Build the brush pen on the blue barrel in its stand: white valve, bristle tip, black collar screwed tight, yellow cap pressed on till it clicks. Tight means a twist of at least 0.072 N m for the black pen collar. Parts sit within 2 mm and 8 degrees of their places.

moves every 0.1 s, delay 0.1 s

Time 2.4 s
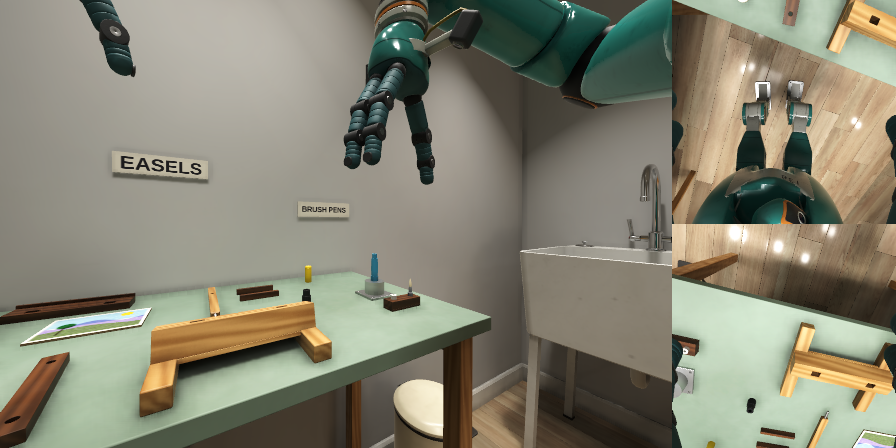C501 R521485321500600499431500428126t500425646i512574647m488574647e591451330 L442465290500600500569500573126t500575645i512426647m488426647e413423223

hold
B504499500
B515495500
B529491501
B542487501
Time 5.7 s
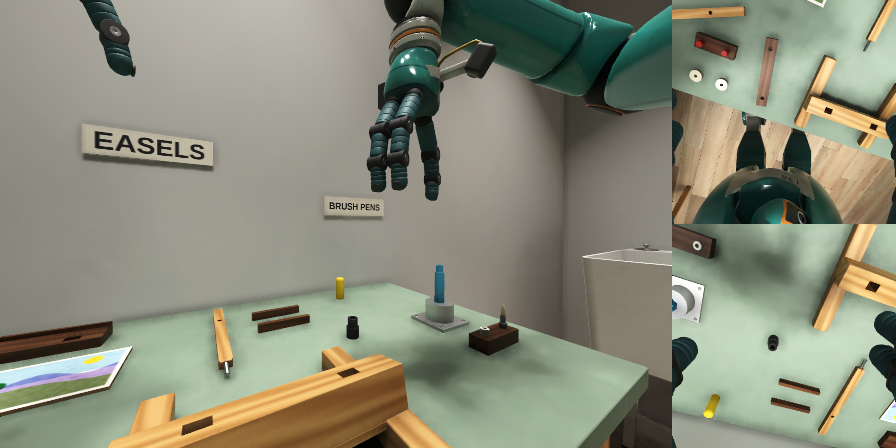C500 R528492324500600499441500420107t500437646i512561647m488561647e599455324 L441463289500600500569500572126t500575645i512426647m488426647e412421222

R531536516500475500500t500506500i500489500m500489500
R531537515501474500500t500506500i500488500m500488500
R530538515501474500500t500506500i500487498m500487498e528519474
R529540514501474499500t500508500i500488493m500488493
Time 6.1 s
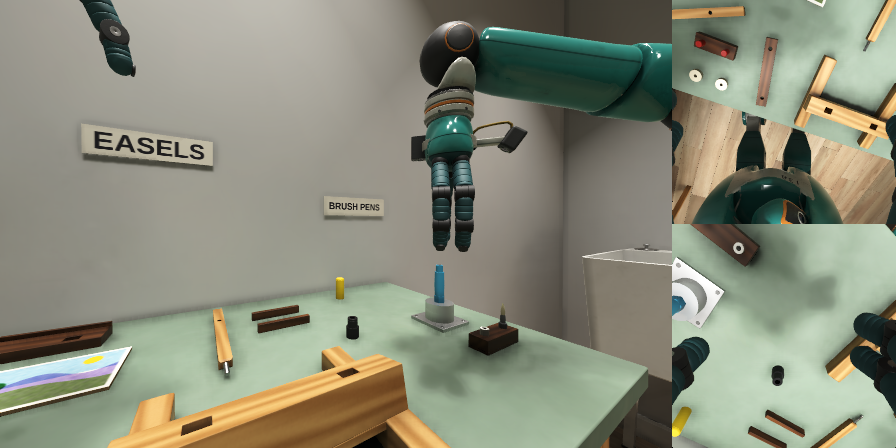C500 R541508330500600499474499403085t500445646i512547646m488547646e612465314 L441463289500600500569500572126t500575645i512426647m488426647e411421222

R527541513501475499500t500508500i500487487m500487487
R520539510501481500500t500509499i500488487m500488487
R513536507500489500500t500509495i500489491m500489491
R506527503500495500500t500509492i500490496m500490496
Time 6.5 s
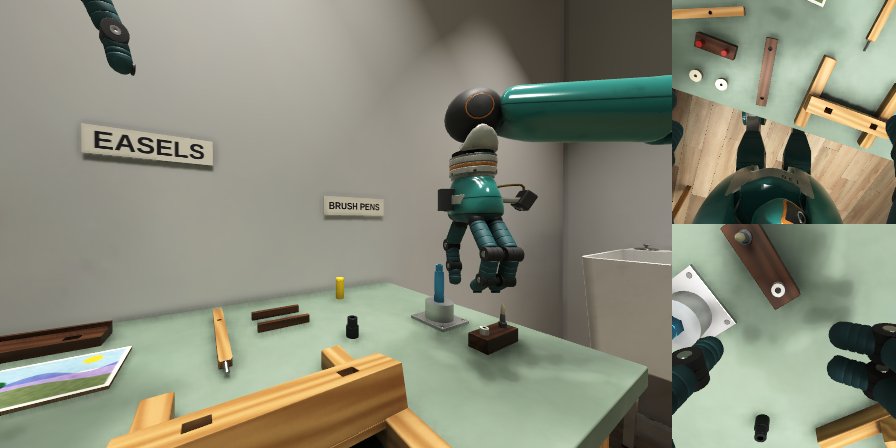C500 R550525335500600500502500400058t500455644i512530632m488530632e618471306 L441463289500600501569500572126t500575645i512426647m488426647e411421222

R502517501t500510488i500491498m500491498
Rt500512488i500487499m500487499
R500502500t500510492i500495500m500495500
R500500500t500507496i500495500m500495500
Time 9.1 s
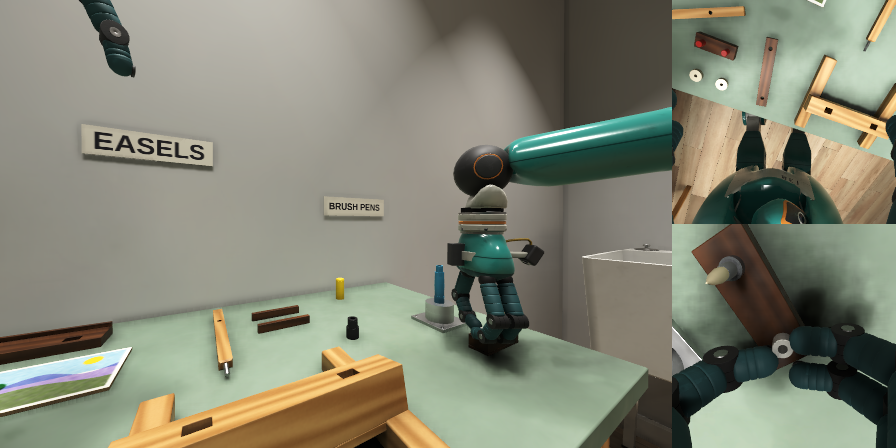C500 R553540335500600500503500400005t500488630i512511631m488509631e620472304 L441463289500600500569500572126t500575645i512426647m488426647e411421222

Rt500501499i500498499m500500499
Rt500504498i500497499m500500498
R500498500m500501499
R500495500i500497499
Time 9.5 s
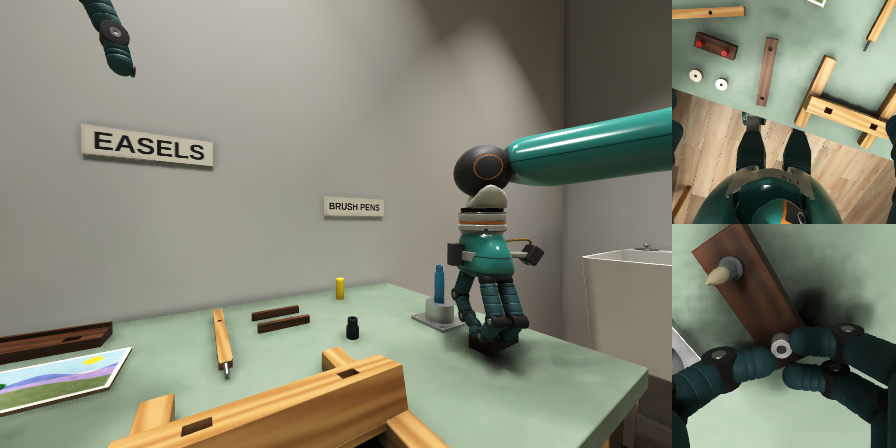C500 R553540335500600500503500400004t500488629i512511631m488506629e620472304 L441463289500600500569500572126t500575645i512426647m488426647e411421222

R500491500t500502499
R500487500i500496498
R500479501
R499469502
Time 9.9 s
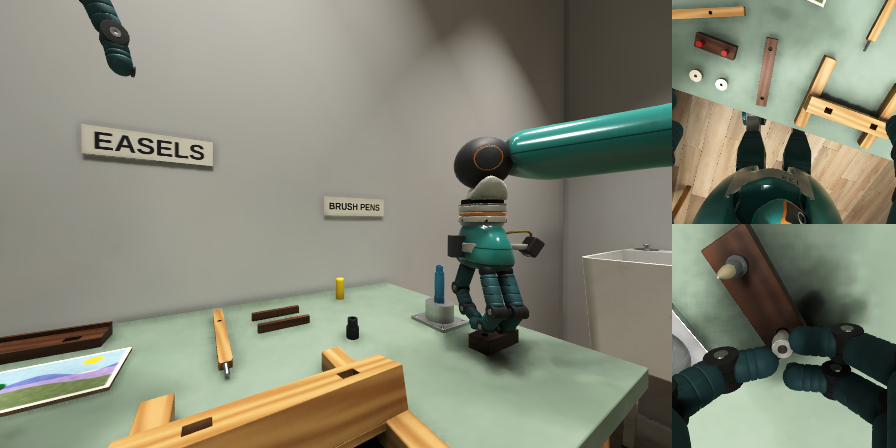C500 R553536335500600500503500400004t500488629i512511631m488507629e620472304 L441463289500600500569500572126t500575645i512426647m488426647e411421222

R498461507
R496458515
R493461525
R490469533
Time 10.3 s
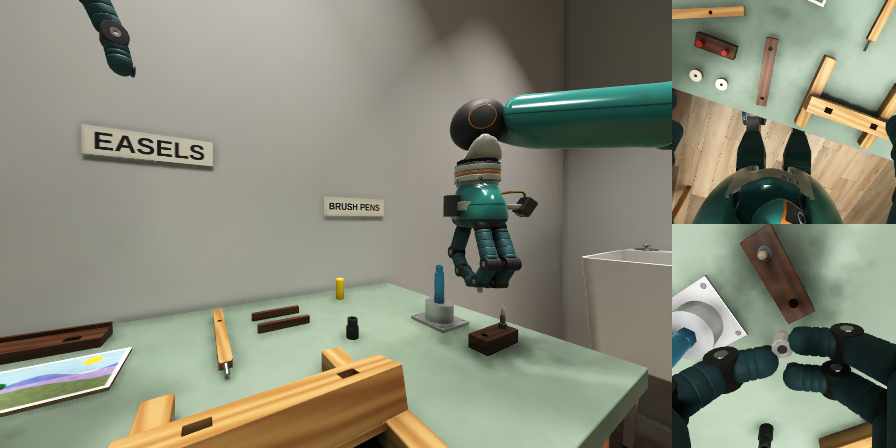C500 R552519340500600500503500400004t500488629i512511631m488507629e617469308 L441463289500600500569500572126t500575645i512426647m488426647e411421222

R490480537
R491490536
R492496529
R495499518e490489508
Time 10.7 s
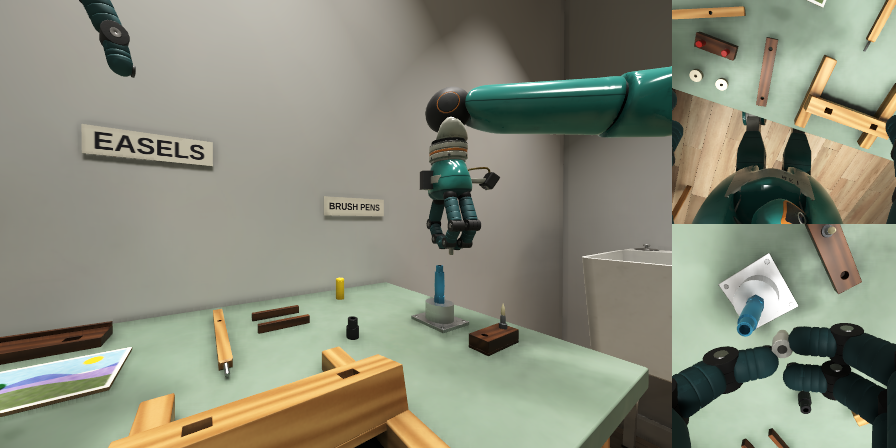C500 R548511355500600499503499400004t500488629i512511631m488507629e609464317 L441463289500600500569500572126t500575645i512426647m488426647e412421222

R498501510e496494503
hold
hold
hold
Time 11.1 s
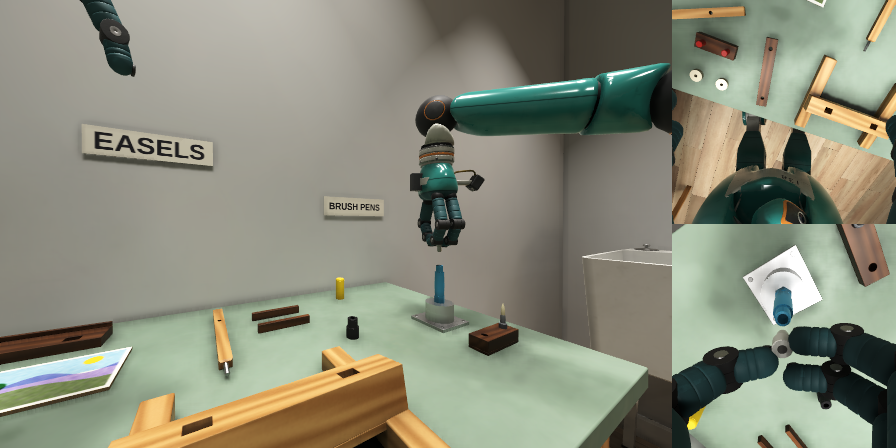C500 R547511359500600500503500400004t500488629i512511631m488507629e608463318 L441463289500600500569500572126t500575645i512426647m488426647e412421222

hold
R500504500
R500509500
R500512500
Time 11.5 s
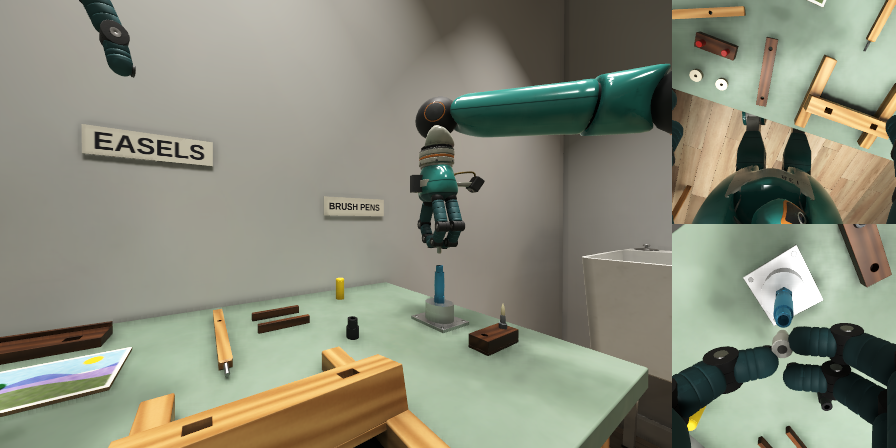C500 R547513359500600500503500400004t500488629i512511631m488507629e608463318 L441463289500600500569500572126t500575645i512426647m488426647e411421222

R499513500
R500511500
R500507500
R500504500
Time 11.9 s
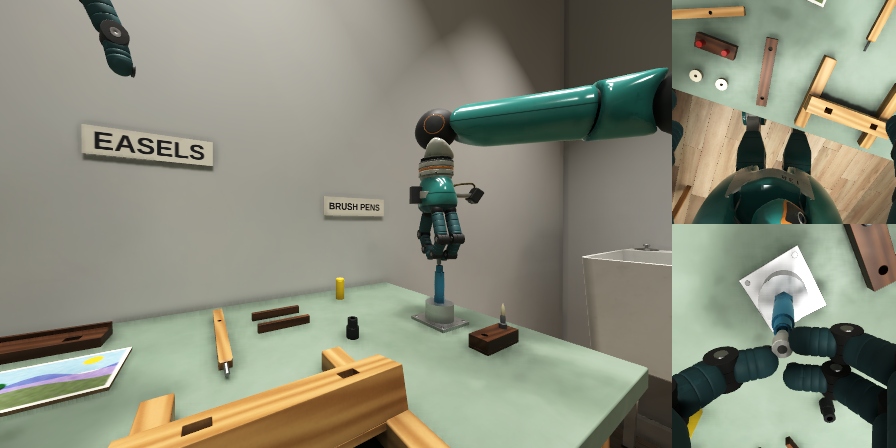C500 R546518359500600500503500400004t500488629i512511631m488507629e608463318 L441463289500600500569500572126t500575645i512426647m488426647e411421222

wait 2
Rt500501500
Ri500498499
Rt500501500i500499500
Rt500499500i500501500m500501500
Rt500497500i500503500m500503500
Rt500496500i500504500m500505500
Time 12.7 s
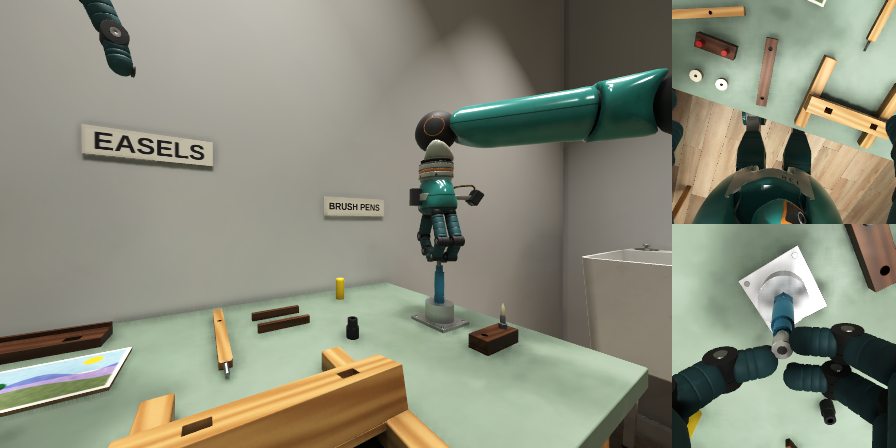C500 R546518359500600500503500400006t500487629i512512631m488508630e608463318 L441463289500600500569500572126t500575645i512426647m488426647e411421222

Rt500496500i500504500
Rt500498500m500506501
hold
hold
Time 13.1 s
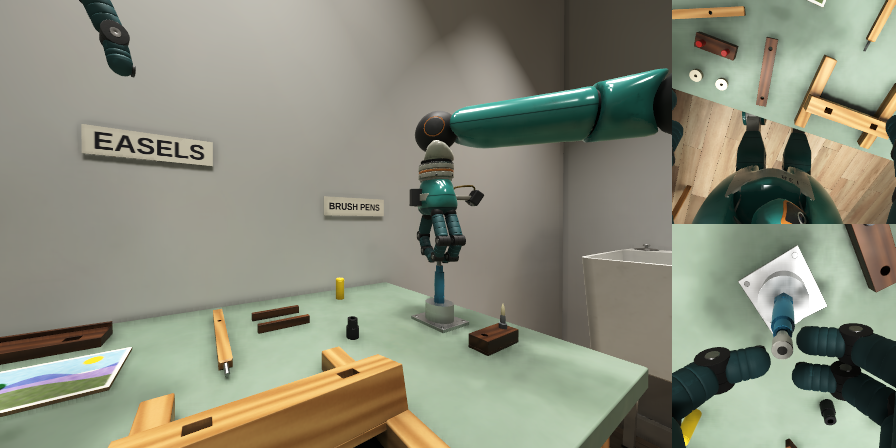C500 R546518359500600500503500400014t500483629i512515631m488514630e608463318 L441463289500600500569500572126t500575645i512426647m488426647e411421222

hold
R500498500m500501500
R500494500
R500492500
R501491499
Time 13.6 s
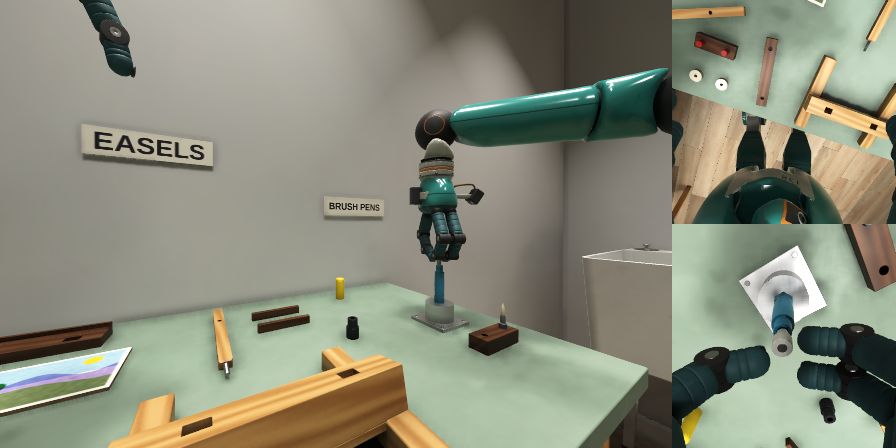C500 R546516359500600500503500400015t500483629i512516631m488515630e608463318 L441463289500600500569500572126t500575645i512426647m488426647e412421222

R502492497
R503494494
R504496493
R503499493
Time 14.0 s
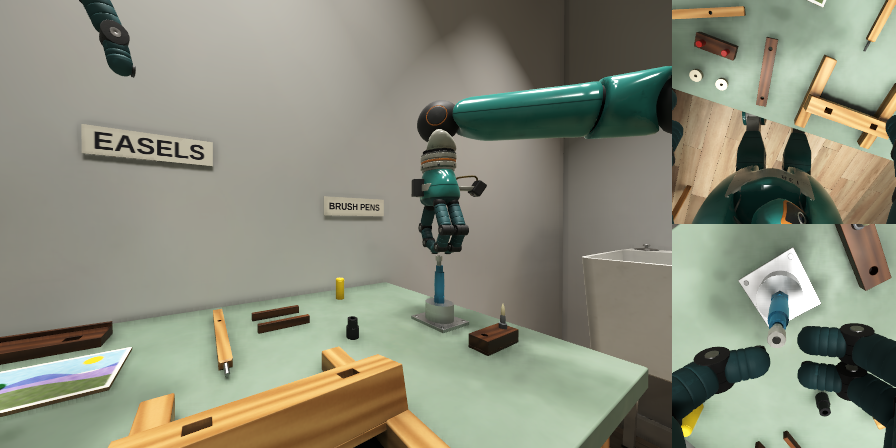C500 R547513357500600500503500400015t500483629i512516631m488515630e610464317 L441463289500600500569500572126t500575645i512426647m488426647e412421222

R502502494
R502504497
R501506499
R500507499
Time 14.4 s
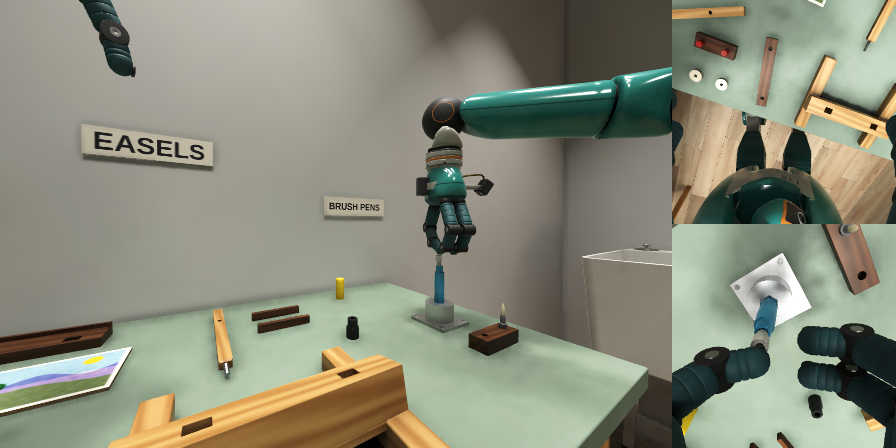C500 R548514355500600500503500400015t500483629i512516631m488515630e611465316 L441463289500600500569500572126t500575645i512426647m488426647e411421222

R500507500
R500507500
R500509500
R500511500
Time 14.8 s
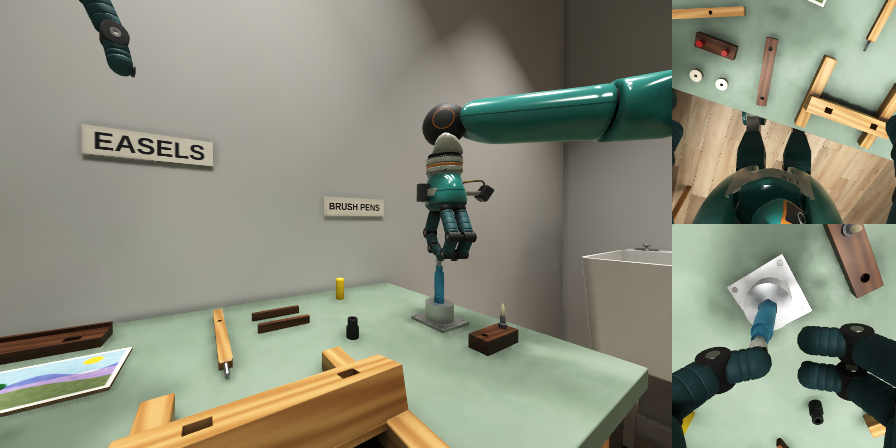C500 R548517355500600500503500400014t500485628i512516631m488515630e611465315 L441463289500600500569500572126t500575645i512426647m488426647e412421222

R501512500t500498502e500497499
R501512500t500497503
R501512499t500496505
Rt500495507
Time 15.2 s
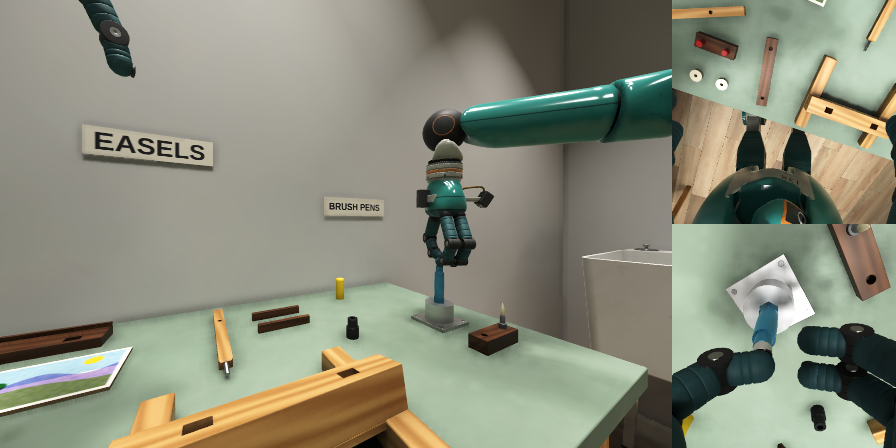C500 R548519356500600501503501400012t500486624i512516631m488515630e611465315 L441463289500600501569500572126t500575645i512426647m488426647e411421222

R501511499
Rt500494509
Rt500493510
R501509498t500494507i500499500
R501504498t500497505i500498499m500498499
R501499499t500497504
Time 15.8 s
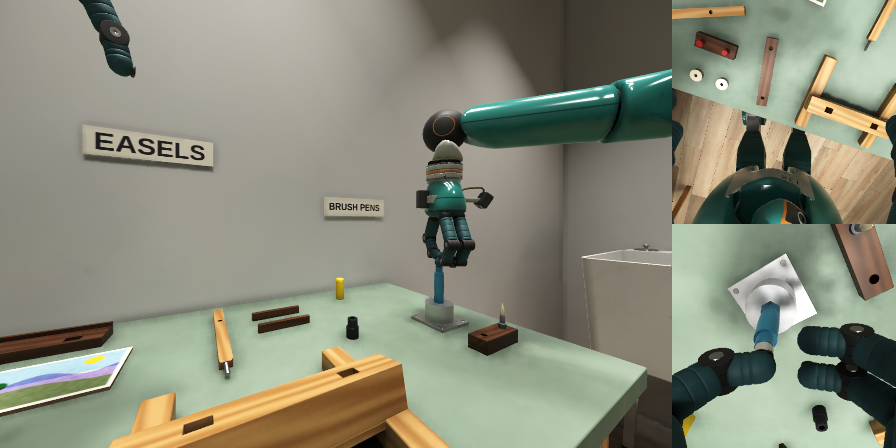C500 R548519356500600502503502400012t500486625i512515631m488515630e611465315 L441463289500600501569500572126t500575645i512426647m488426647e411422222

R501496499t500499503i500498499
R503490497t500498503i500501501m500501501
R509482491t500499502i500501501
R518481482
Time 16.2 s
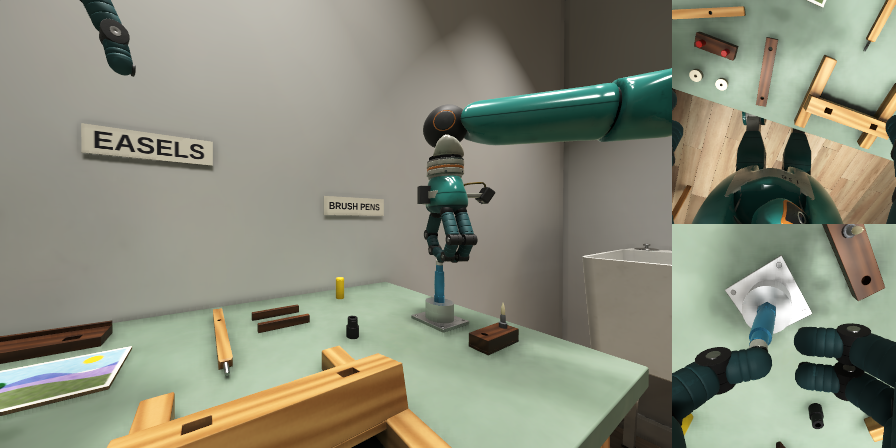C500 R549515354500600500503500400013t500484629i512514630m488514630e612466314 L441463289500600500569500572126t500575645i512426647m488426647e412421222

R529491473
R532507471e525515465
R525528477
R515540487
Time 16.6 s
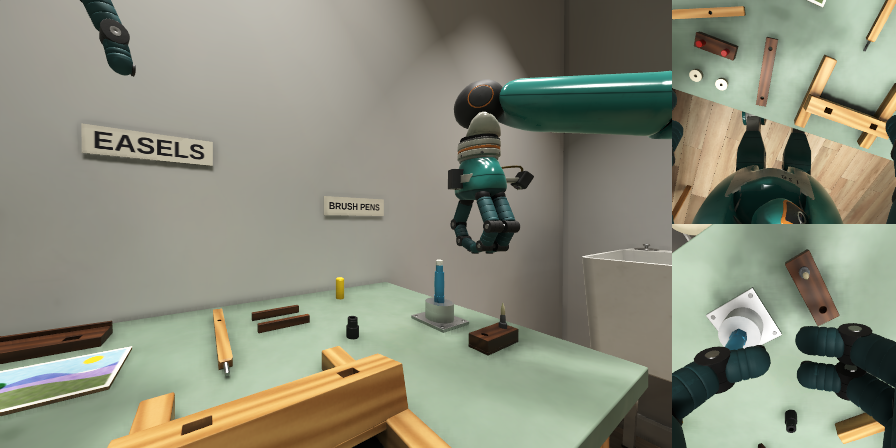C500 R561515343500600500503500400014t500483630i512515631m488515631e622472300 L441463289500600500569500572126t500575645i512426647m488426647e412422222

R506540494
R502534498
R500529500
R500525500
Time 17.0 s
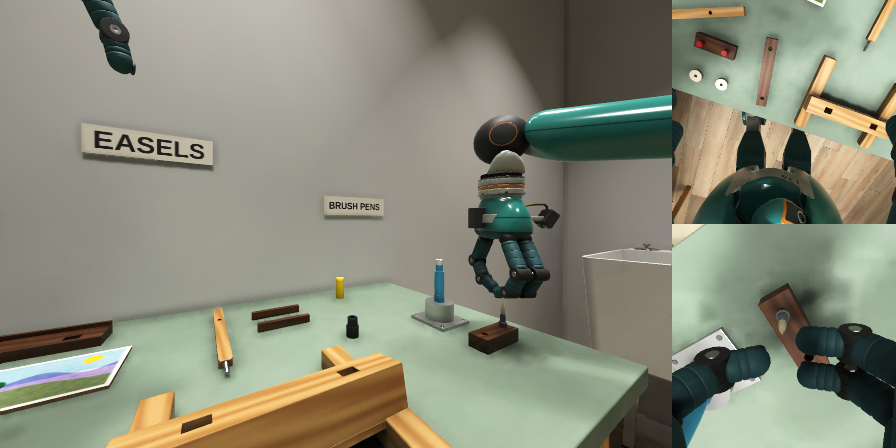C500 R563531341500600500503500400014t500483630i512515631m488515631e624476297 L441463289500600500569500572126t500575645i512426647m488426647e411421222

R500519500
R500512500
R500505500
hold
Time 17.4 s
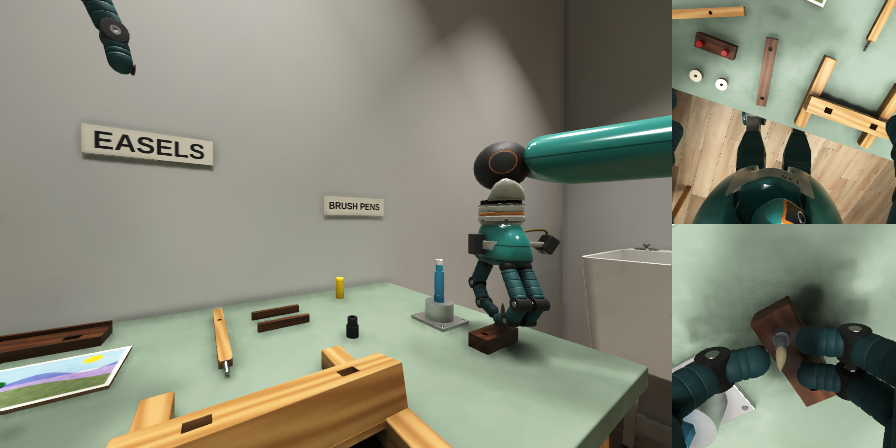C500 R563538341500600500503500400014t500483630i512515631m488515631e624477297 L441463289500600500569500572126t500575645i512426647m488426647e411421222

hold
Rt500506500i500495500m500495500
hold
Ri500495500m500495500
Rt500504500i500495500m500495500
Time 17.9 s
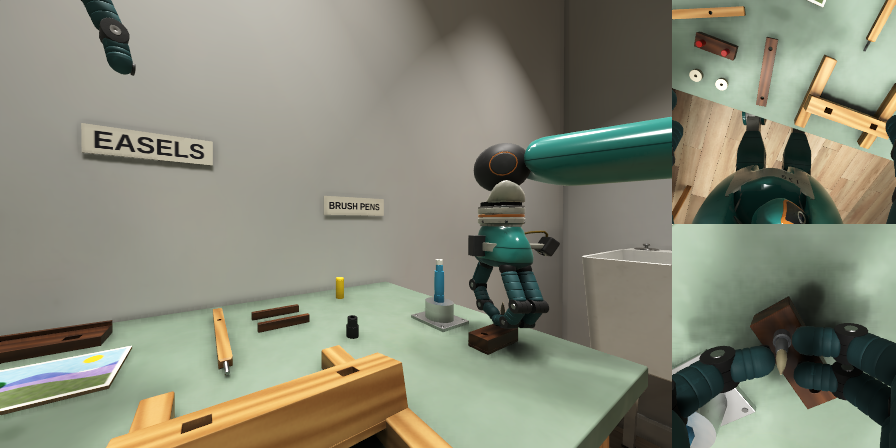C500 R563538341500600500503500400006t500488630i512511631m488511631e624477297 L441463289500600500569500572126t500575645i512426647m488426647e411421222

Rt500504500i500495500m500495500
Ri500495500m500495500
Rt500500498i500499498m500500499
Rt500502497i500497497m500500498
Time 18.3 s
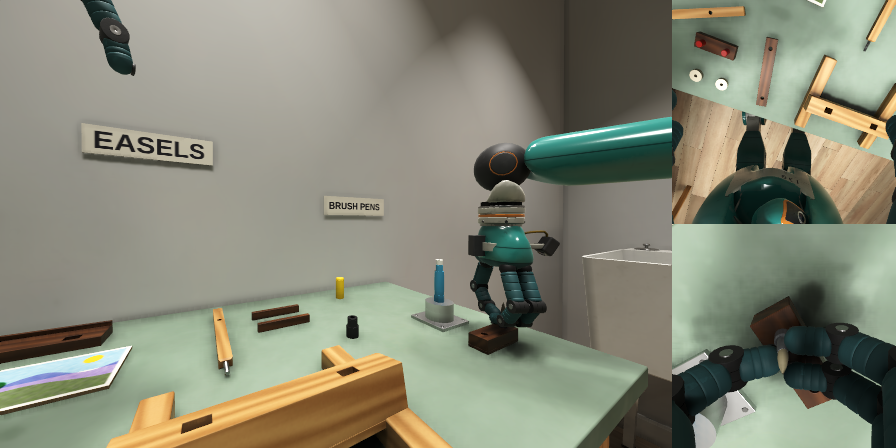C500 R563538341500600500503500400000t500491631i512508632m488506631e624477297 L441463289500600500569500572126t500575645i512426647m488426647e411421222

Rt500503496i500496496m500499498
Ri500496498
R500499500t500504498i500495498
R500495500m500499500
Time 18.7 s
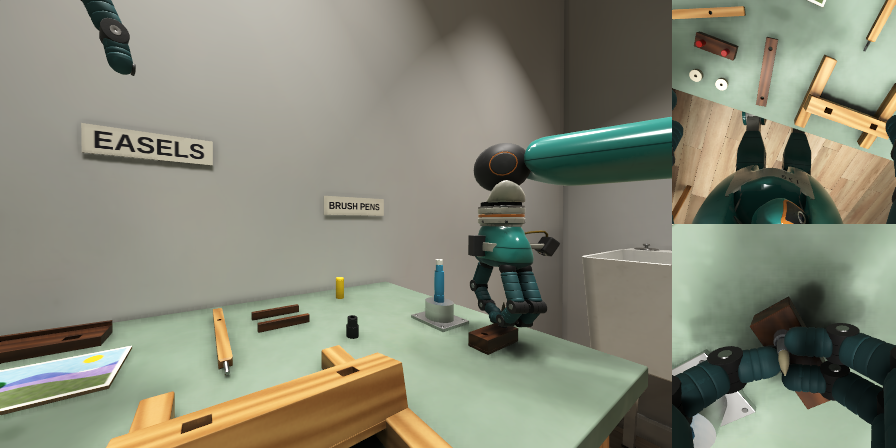C500 R563538341500600500503500400000t500490629i512509631m488505629e624477297 L441463289500600500569500572126t500575645i512426647m488426647e411421222

R500491500
R500487500m500499500
R500481500
R498469502
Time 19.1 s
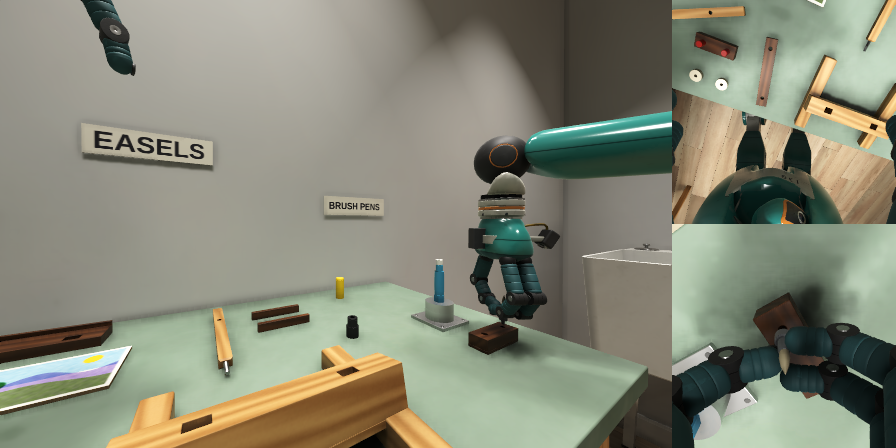C500 R563533341500600500503500400000t500491629i512509631m488504629e624476297 L441463289500600500569500572126t500575645i512426647m488426647e411421222

R495459505
R491455509
R486456515e486483524
R478463524e479477531
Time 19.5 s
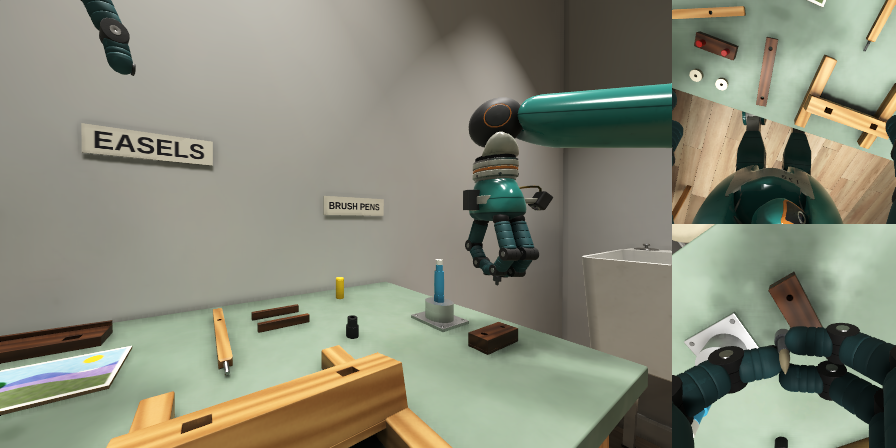C500 R561516344500600500503500400000t500491629i512509631m488504629e620471304 L441463289500600500569500572126t500575645i512426647m488426647e411421222

R473474528i500494497
R474486528
R478493525
R485499517
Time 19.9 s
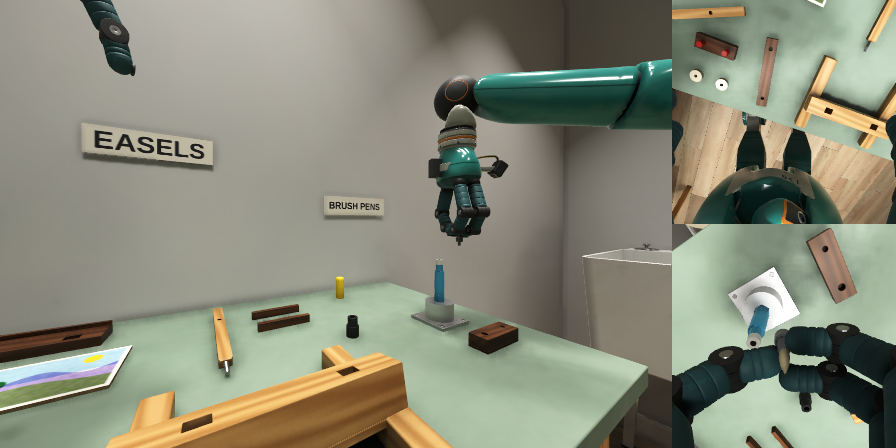C500 R550506355500600499503499400000t500491629i512509631m488504629e609463316 L441463289500600500569500572126t500575645i512426647m488426647e412421222

R491500509
hold
R499500501
hold
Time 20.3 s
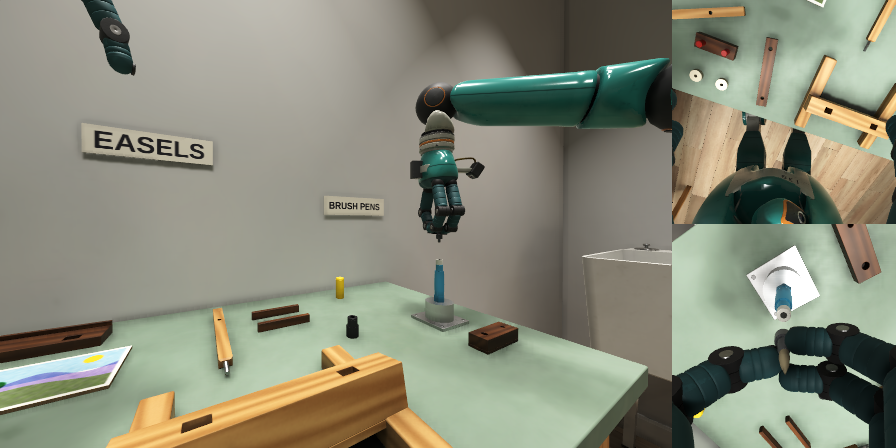C500 R547506359500600500503500400000t500491629i512509631m488504629e607462319 L441463289500600500569500572126t500575645i512426647m488426647e412421222

hold
R500507500499500500500i500493496m500499500
R500514500498500499500t500506497i500491495m500497499
R501517500
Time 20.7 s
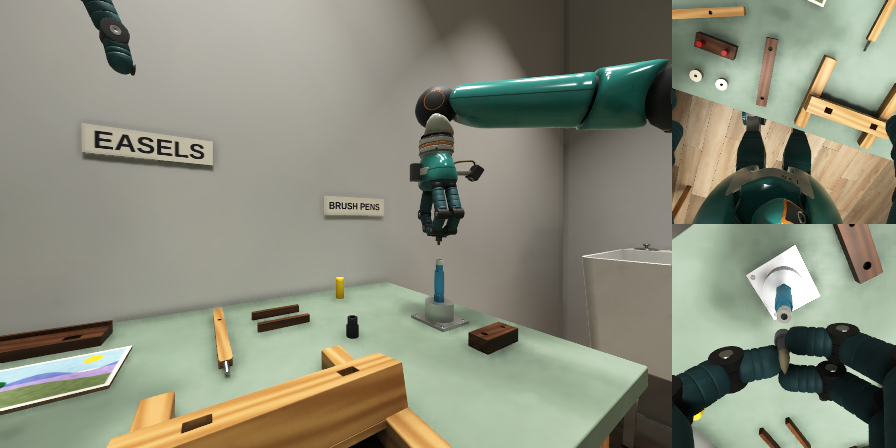C500 R547509359500600498503498400000t500491629i512509631m488503629e607462319 L441463289500600500569500572126t500575645i512426647m488426647e412421222

R500516501499500499500
R500514500t500507497i500490494
R500511500
R500510500m500498499
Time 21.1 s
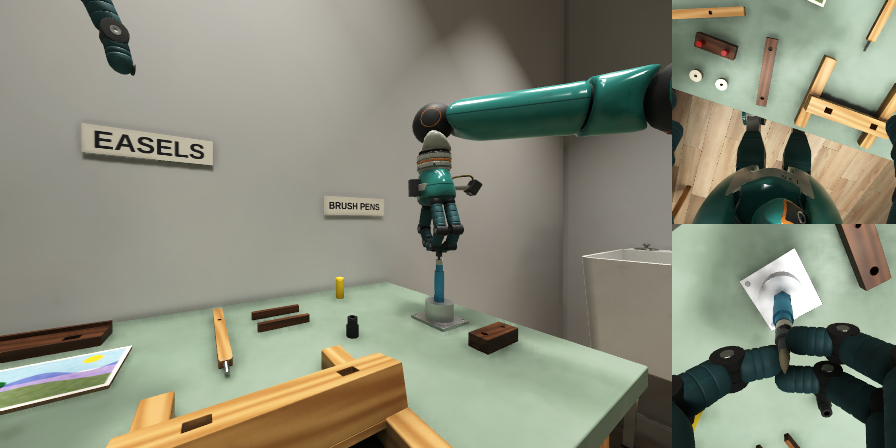C500 R547514359501600497503497400000t500491630i512509631m488502628e607462319 L441463289500600500569500572126t500575645i512426647m488426647e411421222

R500510500
R501510500499500500500
R501512500
R501512501t500507496i500490497
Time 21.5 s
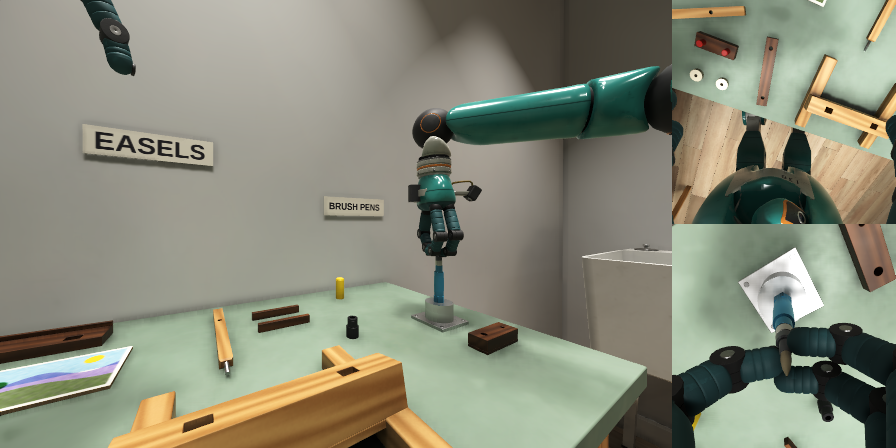C500 R546516359501600497503497400000t500492628i512510629m488501628e607462319 L441463289500600501569500572126t500575645i512426647m488426647e412421222

hold
hold
R501506500t500505498i500493499
R501502500t500502500i500497500m500499500
R501501501t500499500i500501500m500501500
